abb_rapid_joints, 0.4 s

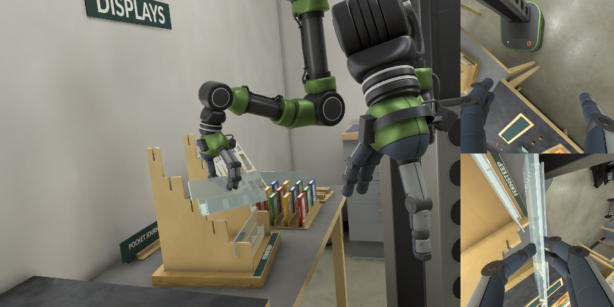R joints -13 -11 120 -9 -96 -117, 374 -102 255, -19 42 -89, -62 65 44, 0, tips 0 -8 144, 12 7 146, -12 7 146. L joints 49 -6 129 -16 -103 -145, 281 462 326, 0 -26 -97, 0 97 -26, 126, tips 0 75 145, 12 -74 147, -12 -74 147. Torso joints 781. Base. Camera 559 921 504, -19 -97 -16, -97 21 -11
T_ROB_R: MoveAbsJ [-13.5,-11.0,120.2,-8.7,-96.3,-117.2], vmax, fine, tool0;
T_ROB_R: g_MoveTo 0.0;
T_ROB_R: Set_thumb [0.0,-8.3,144.1];
T_ROB_R: Set_index [11.5,7.4,145.7];
T_ROB_R: Set_middle [-11.5,6.9,145.9];
T_ROB_L: MoveAbsJ [49.1,-6.2,129.0,-16.4,-102.9,-145.3], vmax, fine, tool0;
T_ROB_L: g_MoveTo 126.1;
T_ROB_L: Set_thumb [0.0,75.2,145.4];
T_ROB_L: Set_index [11.5,-74.1,146.5];
T_ROB_L: Set_middle [-11.5,-74.1,146.5];
Set_torso [781.3];
Set_base [0.0,0.0,0.0];

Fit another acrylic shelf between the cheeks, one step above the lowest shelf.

T_ROB_R: MoveAbsJ [-4.1,-12.2,125.3,-12.6,-93.8,-150.8], vmax, fine, tool0;
T_ROB_R: Set_thumb [0.0,9.8,135.0];
T_ROB_R: Set_index [11.5,-7.4,138.7];
T_ROB_R: Set_middle [-11.5,-8.2,138.2];
T_ROB_L: MoveAbsJ [49.2,-6.2,129.0,-16.4,-102.9,-145.3], vmax, fine, tool0;
Set_base [0.1,0.1,0.0];
